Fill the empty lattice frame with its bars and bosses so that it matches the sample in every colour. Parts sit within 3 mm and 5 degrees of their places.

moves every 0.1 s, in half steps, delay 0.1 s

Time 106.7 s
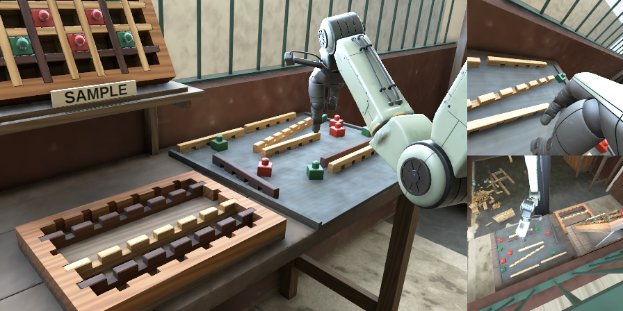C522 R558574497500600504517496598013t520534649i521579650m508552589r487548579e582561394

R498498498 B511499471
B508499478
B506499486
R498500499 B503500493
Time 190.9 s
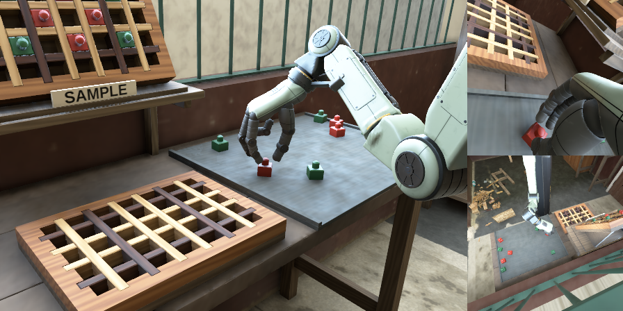C522 R522584462500600500401500488021t520536648i531576650m508577649r486549580e581561398

Ri500496500m500496500
Rt499503500i500496500m500496500
Rt499503500i500496500m500496500
Rt500503500i500495500m500496500
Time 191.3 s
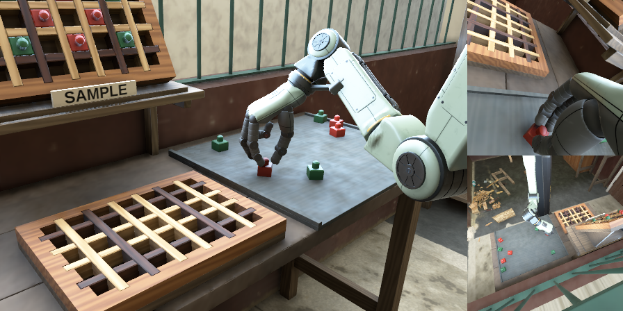C522 R522585462500600500401500488013t520539648i531571650m508572649r486549580e581561398

Rt500503500i500495500m500496500
R500496500t500503500i500495500m500496500
R500490500t500499500i499499500m500501500
R500466500t501503499i499499499m500499499r500500499
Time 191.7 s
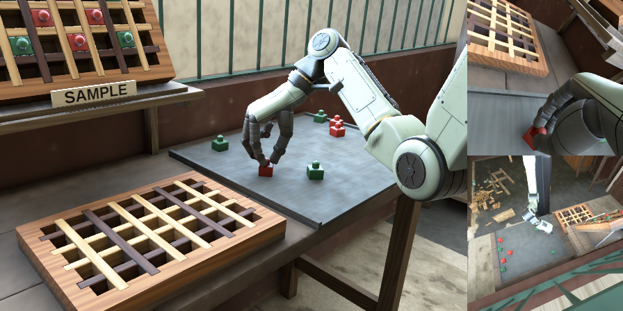C522 R522584462500600500401500488007t519541649i531566650m508568650r486549580e581561398

R497444495500502500500t501508498i499498499m500498499r500500496
R478440470500510500500m500497499
R459450442500518500500t500506498r500500496
R447470423500524500500i499496498r500500497
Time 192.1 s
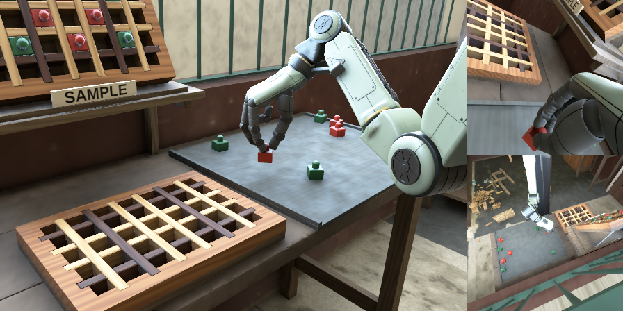C522 R518573457500600500400500494006t520542648i531567650m508569650r486549576e579561397

R441488414500528500500t500506498m500496498r500500497
R441498412499530502500r500501497
R441498414499528502500t501507498r500501497
R442500416500526502500r500501497
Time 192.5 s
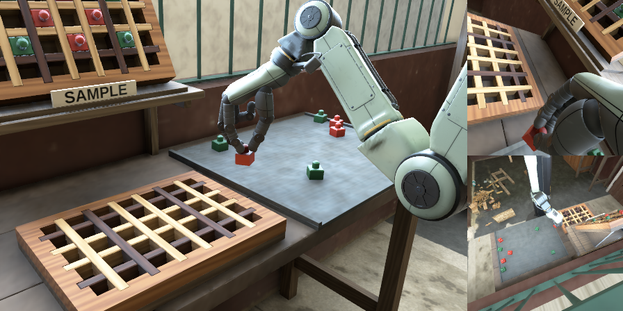C522 R505570438500600500401500516006t519542648i531566649m508569649r486550572e579564384

R444500419500526502500
R447500421500526502500r500501497
R448500424500526502500
R448504424499524502500
